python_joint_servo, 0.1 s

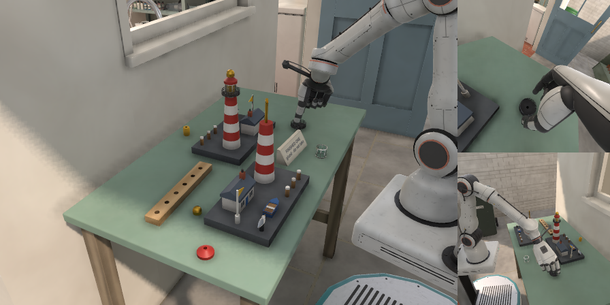R joints 15 7 124 -63 31 98, 584 -206 55, 22 9 -97, 34 -94 -1, 46, tips 21 20 177, 21 113 178, 9 62 105, -14 57 94, -31 55 84. Torso joints 410. Base. Camera -68 939 666, 57 -64 -51, -76 -65 -2
arm.servo_j([0.269, 0.126, 2.167, -1.107, 0.545, 1.702])
arm.gripper.move(0.046)
arm.move_thumb(0.021, 0.020, 0.177)
arm.move_index(0.021, 0.113, 0.178)
arm.move_middle(0.009, 0.062, 0.105)
arm.move_ring(-0.014, 0.057, 0.094)
arm.move_little(-0.031, 0.055, 0.084)
torso.move(0.410)
base.move(0.000, 0.000, 0.000)

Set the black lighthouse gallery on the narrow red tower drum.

arm.servo_j([0.273, 0.159, 2.186, -1.211, 0.503, 1.826])
arm.gripper.move(0.047)
arm.move_ring(-0.014, 0.057, 0.093)
arm.move_little(-0.030, 0.055, 0.084)
